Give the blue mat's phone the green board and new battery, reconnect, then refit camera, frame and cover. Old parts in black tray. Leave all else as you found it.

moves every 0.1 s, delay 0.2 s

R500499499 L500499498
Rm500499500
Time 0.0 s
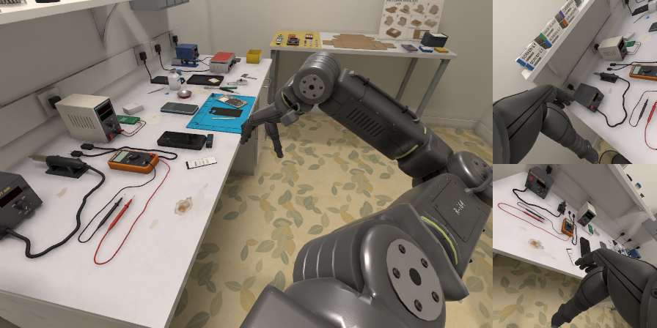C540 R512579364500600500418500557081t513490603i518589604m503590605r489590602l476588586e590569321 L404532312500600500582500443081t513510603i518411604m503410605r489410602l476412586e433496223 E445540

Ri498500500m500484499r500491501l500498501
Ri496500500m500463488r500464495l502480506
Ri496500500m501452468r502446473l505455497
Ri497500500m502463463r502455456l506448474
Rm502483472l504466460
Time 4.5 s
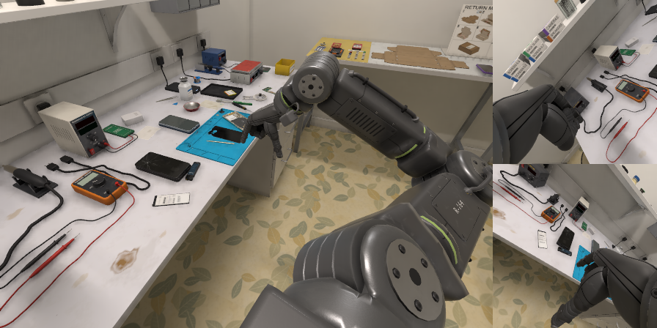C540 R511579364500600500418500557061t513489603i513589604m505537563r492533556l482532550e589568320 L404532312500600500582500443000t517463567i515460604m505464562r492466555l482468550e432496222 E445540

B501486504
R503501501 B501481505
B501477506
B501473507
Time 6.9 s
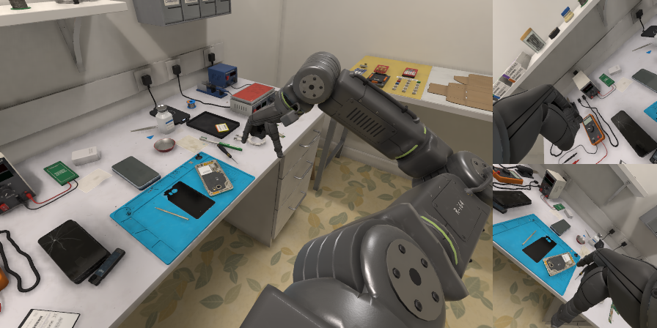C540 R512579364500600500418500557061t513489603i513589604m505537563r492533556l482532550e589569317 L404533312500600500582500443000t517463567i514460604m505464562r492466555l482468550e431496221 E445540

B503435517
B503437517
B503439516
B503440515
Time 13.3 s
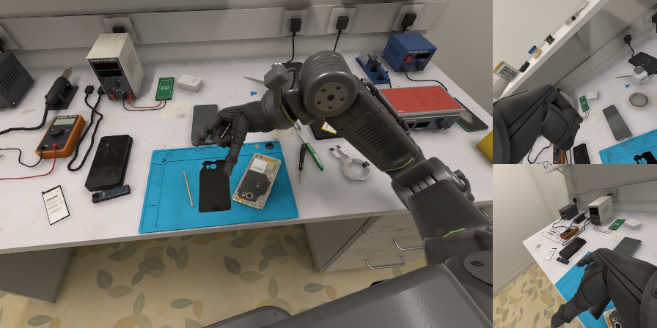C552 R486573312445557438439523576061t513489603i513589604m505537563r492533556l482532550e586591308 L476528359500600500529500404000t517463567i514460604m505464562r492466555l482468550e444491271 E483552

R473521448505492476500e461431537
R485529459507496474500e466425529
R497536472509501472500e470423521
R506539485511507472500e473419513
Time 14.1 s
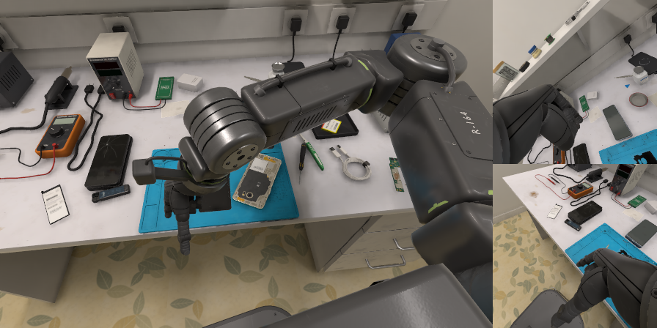C552 R477589289486582444453544577061t513489603i513589604m505537563r492533556l482532550e563548328 L477528359500600500529500404000t517463567i514460604m505464562r492466555l482468550e445492271 E483552

R531519541519529483500e482432481
R533512545519530486500e484438478
R534504547520529489500e486445476
R534498546520528492500e489451475
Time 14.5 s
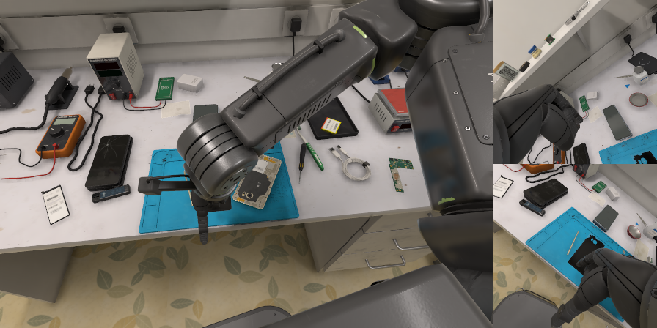C552 R485599300491593463487535593061t513489603i513589604m505537563r492533556l482532550e557526325 L477528359500600500529500404000t517463567i514460604m505464562r492466555l482468550e444491271 E483552

R533494544519525494500e491458475
R531491539517522495500e492464477
R527489534515519497500e494471479
R523489527513515498500e495477483
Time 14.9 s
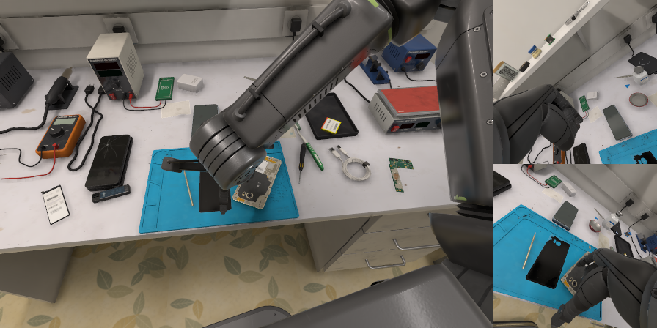C552 R496599316491599486518516597061t513489603i513589604m505537563r492533556l482532550e554509318 L476528359500600500529500404000t517463567i514460604m505464562r492466555l482468550e444491271 E483552

R517490520510512499500e496483487
R512493513507508499500e496489491
R507495507
hold
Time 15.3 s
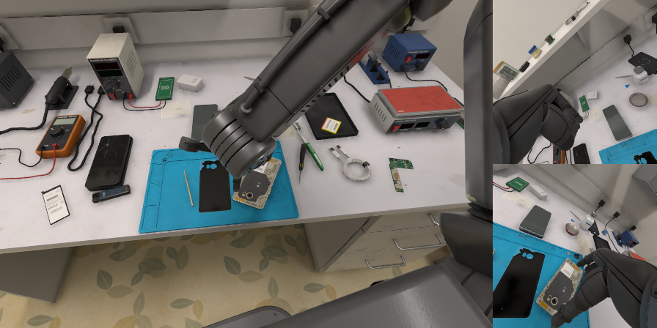C552 R503596325492600500534503594061t513489603i513589604m505537563r492533556l482532550e553501312 L477528359500600500529500404000t517463567i514460604m505464562r492466555l482468550e444491271 E483552

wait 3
R499500499
hold
L501500499500500499500
L505504499499500496500
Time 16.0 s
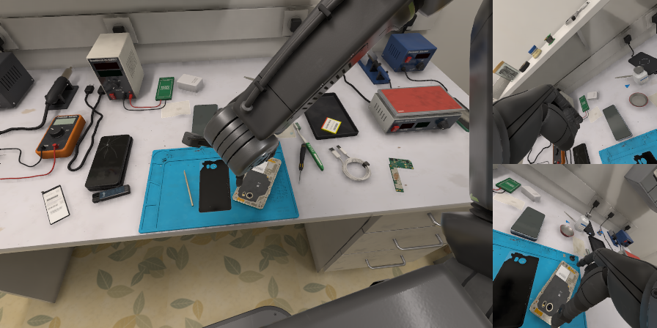C552 R504595327492600503537500593061t513489603i513589604m505537563r492533556l482532550e552499310 L477528359500600500529500404000t517463567i514460604m505464562r492466555l482468550e444491271 E483552

L513511499497501491500
L523519498495501485500e499508509
L534526497492501478500e499510511
L544531496490500471500e499513514
L554534495487498463500e497518518
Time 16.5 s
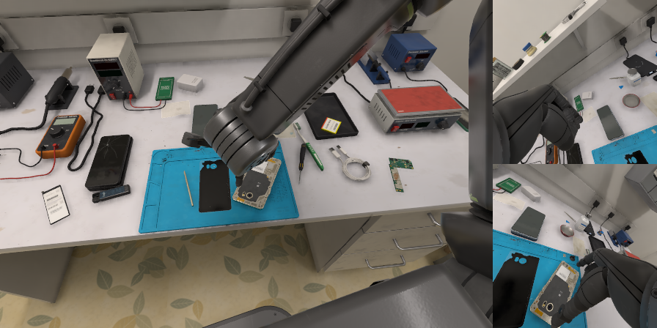C552 R504595327492600503537500593061t513489603i513589604m505537563r492533556l482532550e552499310 L480531359508600497529495404000t517463567i515460604m505464562r492466555l482468550e444493272 E483552

L562534493484495456500e496523521
L567530493480491450500e496527523
L570525494475485445500e496531524
L569518497470480441500e495535526
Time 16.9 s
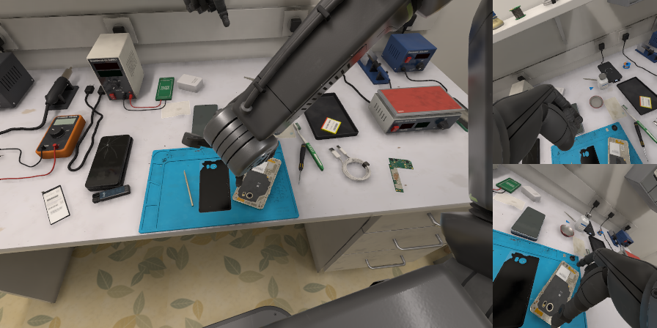C552 R504595327492600503537500593061t513489603i513589604m505537563r492533556l482532550e552499310 L497541357542590485524473407000t517463567i515460604m505464562r492466555l482468550e443497277 E483552

L563513503465473438500e495538526
L553510512459467437500e495542526
L540512523453460438500e495546525
L525521533446454440500e496550524
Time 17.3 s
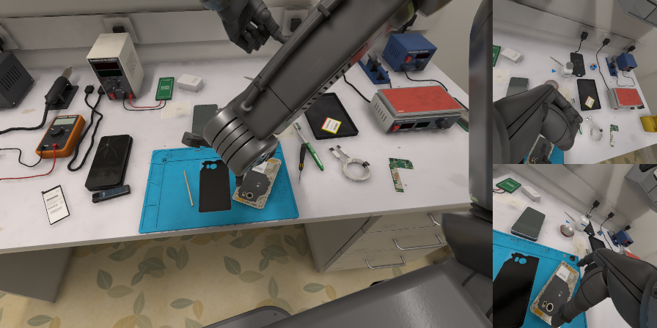C552 R504595327492600503537500593061t513489603i513589604m505537563r492533556l482532550e552499310 L521547356588543478512436424000t517463567i515460604m505464562r492466555l482468550e442507284 E483552

L510537539439450444500e496553522
L497558540431446449500e498555520
L488582533425445455500e499557517
L486587522424449460500e502551513
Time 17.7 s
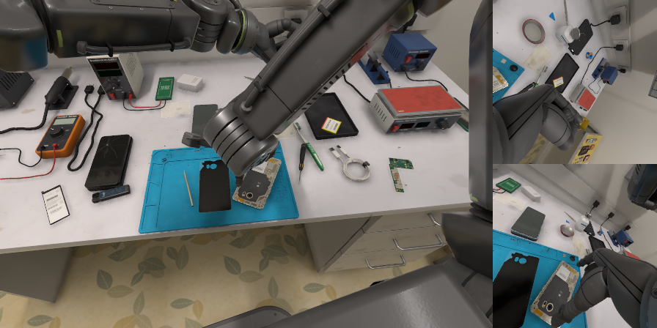C552 R504595326492600503537500593061t513489603i513589604m505537563r492533556l482532550e552499310 L532550366595476519483407469000t517463567i515460604m505464562r492466555l482468550e441521292 E483552

L491574511428455463500
L497556503433461465500e512526506
L490546501435461469500e508519503
L476546497433460475500e500517501
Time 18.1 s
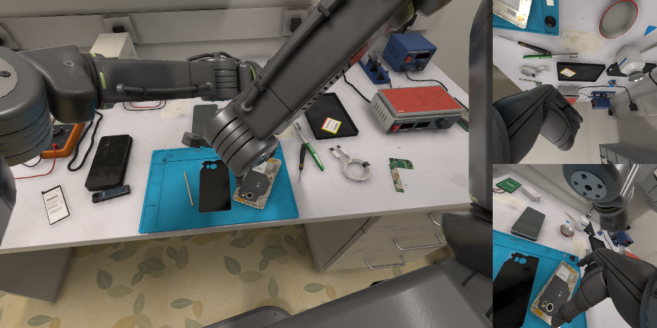C552 R504595326492600503537500593061t513489603i513589604m505537563r492533556l482532550e552499310 L527574378552482583441422521000t517463567i515460604m505464562r492466555l482468550e441537296 E483552

L468547485429462480500e494518501
L471542469427469482500e490517500
L478531456429477482500e487518499
L479517451435485484500e485518499
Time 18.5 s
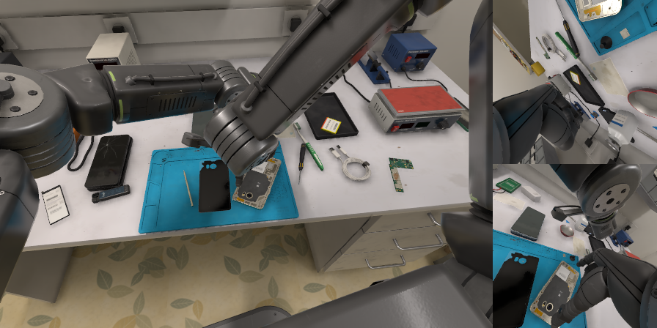C552 R504595326492600503537500593061t513489603i513589604m505537563r492533556l482532550e552499310 L520591379514539591411465528000t517463567i515460604m505464562r492466555l482468550e442543297 E483552

L476505452443493487500e482518498
L471495456451498490500e481516496
L471488460459502491500e483511497
L473484464465505491500
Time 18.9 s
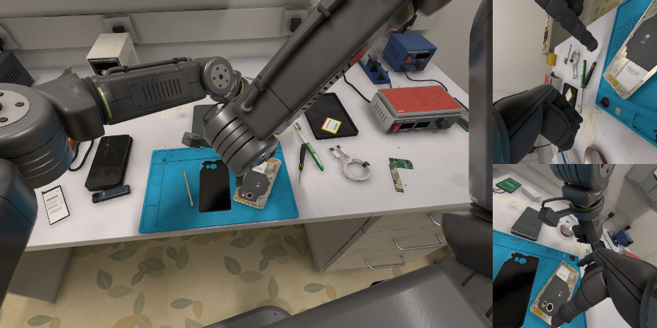C552 R504595326492600503537500593061t513489603i513589604m505537563r492533556l482532550e552499310 L512601364510589545402501520000t517463567i515460604m505464562r492466555l482468550e437548297 E483552

L476483470472505491500
L480484475478505492500
L485487482484504494500
L490490488490503496500
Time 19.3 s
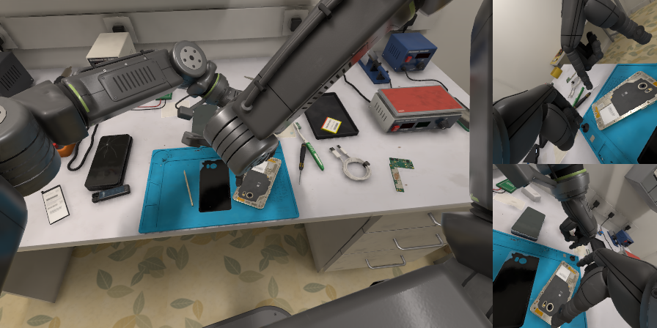C552 R504595326492600503537500593061t513489603i513589604m505537563r492533556l482532550e552499310 L504597351520598505404519519000t517463567i515460604m505464562r492466555l482468550e432551295 E483552

L494494493
hold
L499499498499501500500
hold
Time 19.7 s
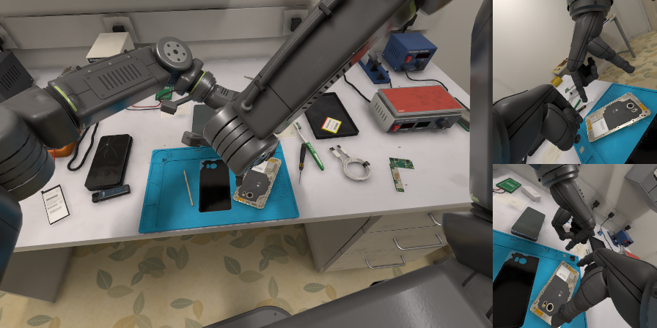C552 R504595326492600503537500593061t513489603i513589604m505537563r492533556l482532550e552499310 L501594346526596490406527519000t517463567i515460604m505464562r492466555l482468550e429552295 E483552

hold
hold
hold
hold
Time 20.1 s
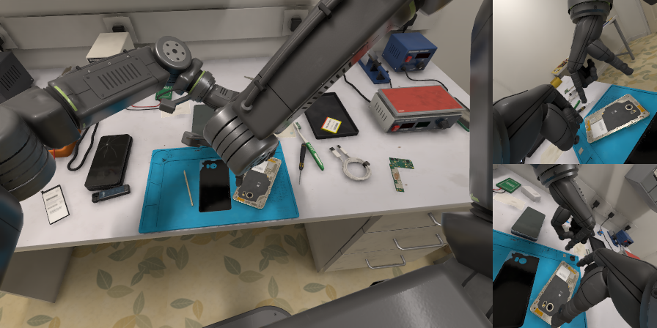C552 R504595326492600503537500593061t513489603i513589604m505537563r492533556l482532550e552499310 L500594346526596489406528520000t517463567i515460604m505464562r492466555l482468550e429552295 E483552

L500499498
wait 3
R501507495t500505501i500496501 L505504497
R502514492t500509500i500491499 L511509496
R503520489t500511496i500488495 L516513495
R503522489t500512489i500486487 L518515495
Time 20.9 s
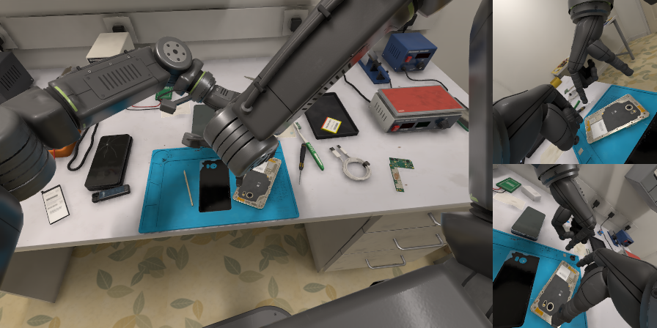C552 R504596326492600503537500593057t513492604i513586605m505537563r492533556l482532550e552499310 L501594345526596489406527520000t517463567i515460604m505464562r492466555l482468550e429552295 E483552

R503523490t500512487i500489488 L518515495
R503523491t500511490i500490492 L516516495
R502522492t501512495i501490497 L514517495
R502521494t501511498i501490499e490521513 L511517496
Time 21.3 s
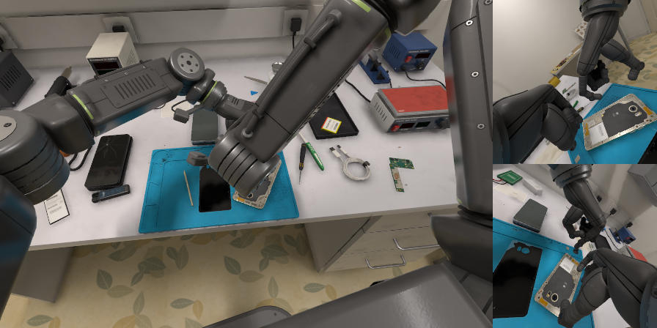C552 R505603323492600503537500593033t513508594i513569593m505537563r492533556l482532550e548503313 L507599344526596489406527520000t517463567i515460604m505464562r492466555l482468550e432555295 E483552

R501519495t501505500i501495500e494522514 L509517496e507515500
R501518496i500495500e496523514 L507517497
R500518497t500499500e496521512 L505516498
R500517498i500498500 L503516498
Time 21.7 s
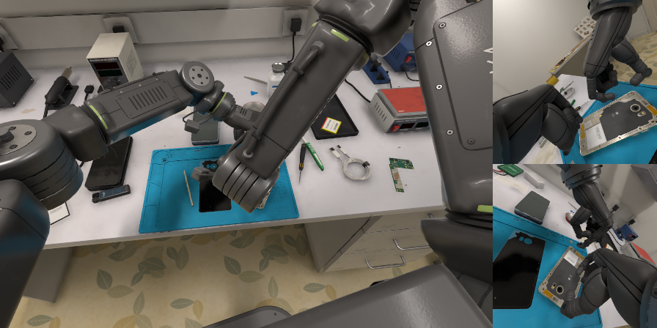C552 R506610321493600503537500593017t514518591i514559591m505537563r492533556l482532550e545509317 L510605343526596489406527520000t517463567i515460604m505464562r492466555l482468550e435559296 E483552

R500516499t500503499 L502515498
R500515499 L501515498
R500510499t500506499i501494498m500500499r500501499l500501499 L501514499
Rt500501500i500499500l500501500 L500513499
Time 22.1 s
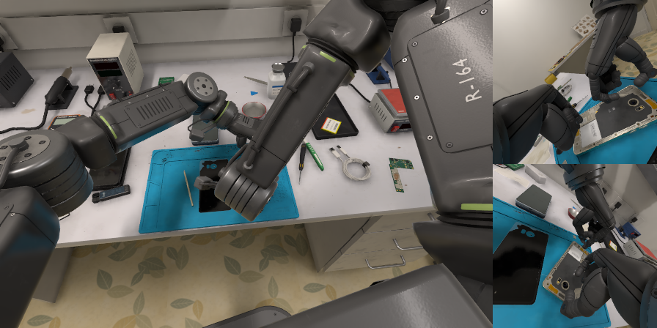C552 R506615321492600503537500593016t514519590i514557591m505537563r492533556l482532550e543515320 L511611343526596489406528520000t517463567i515460604m505464562r492466555l482468550e436563295 E483552

Rt500504499i500496499 L500510499
Rt500500501i499503501
Rm500500501
hold
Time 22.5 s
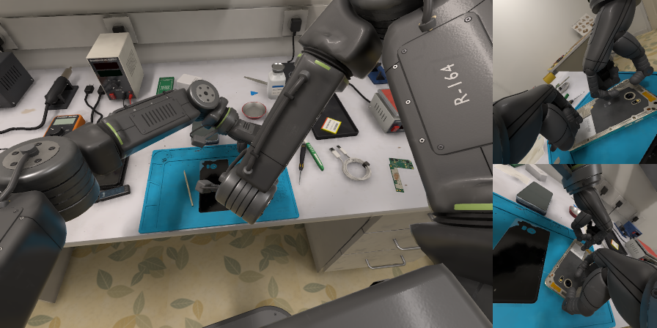C552 R506617321493600503537500593010t514523590i515554591m505537562r492534555l482533550e542517321 L512615343526596489406528520000t517463567i515460604m505464562r492466555l482468550e438566295 E483552

Ri500501500
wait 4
R500499498
hold
hold
hold
R499504500500501500500 L499503499
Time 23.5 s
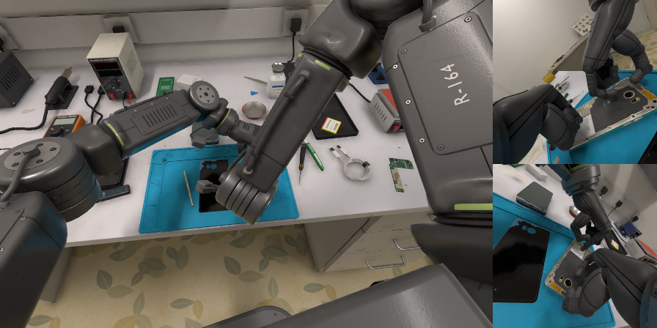C552 R506617321492600503537500593012t514522591i514557591m505537563r492534555l482533550e542517321 L511615343526596489406527520000t517463567i515460604m505464562r492466555l482468550e438566295 E483552

R498508501 L498508500500500499500
R498510501 L498511500
R499508500e500512505 L499511499
Re502510504 L500510499
R500502499 L500509499
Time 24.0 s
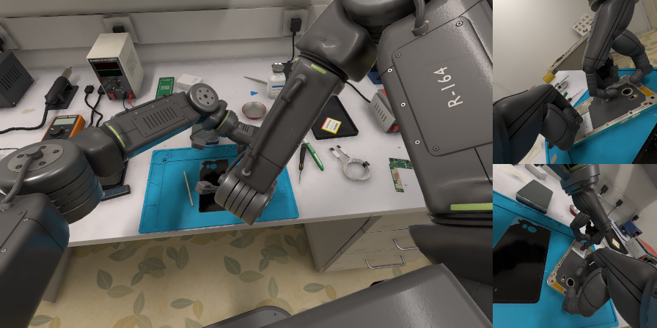C552 R506619321492600503538500593012t514522591i514557591m505537563r492534555l482533550e541519322 L511617343526596489406528519000t517463567i515460604m505464562r492466555l482468550e438567295 E483552

L500510499
Li500499500
Rt500499500
Li500498501
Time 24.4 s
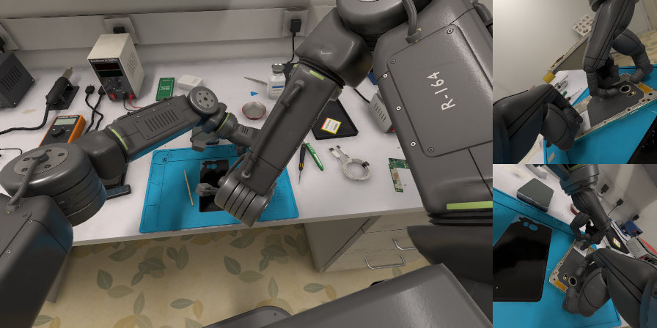C552 R505621322493600503538500593012t514523591i514557591m505537563r492534555l482533550e542522324 L511618344527596489406529519000t517463567i515460604m505464562r492466555l482468550e439569295 E483552

Li500499500
hold
Li500499500
Ri500501501
Rt501502501i500498501
Rt500504501i500496501
Ri500495500
Rt500499500i500495500
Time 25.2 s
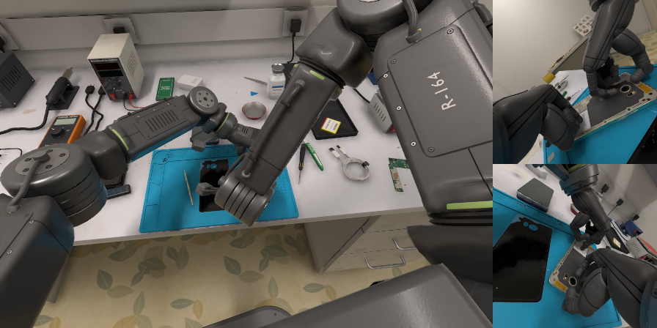C552 R505621322492600503538500593012t514522591i515556591m505537563r492534555l482533550e542522324 L511618344527596489406529519000t517463567i515461604m505464562r492466555l482468550e439569296 E483552

Ri500495500
Rt501504498i501495498m500500499l501500499
Ri501497498m500500498r500500499 Li499498500
Rt501506498i501496498r500500498l500500498
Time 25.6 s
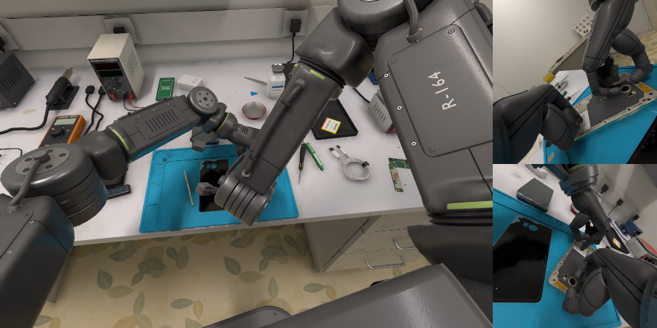C552 R505621322492600503538500593010t514522591i515552592m505537563r492534555l482533550e542522324 L511618344527596489406529519000t517463567i515461604m505464562r492466555l482468550e439569296 E483552

Rm500500498
Rl500500499 L500509499
hold
hold
R500500500 L500500500500500500500
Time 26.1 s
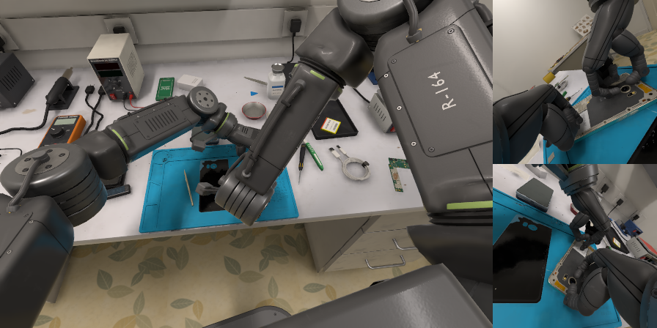C552 R506621322492600503538500593004t515527589i515551591m505537560r492534553l482533548e542522324 L511618344527596489406529519000t517463567i515461604m505464562r492466555l482468550e439569295 E483552

hold
Li499497500
Rt500503500i501495499 Li499497500
Rt500504499i501495498m500500499r500500499
Rt500505499i501494498l500500499 Li499496500
Rt500506498i501493497 L500504499i499496501
R499501499m500500499 L500508498501500501500i499495501
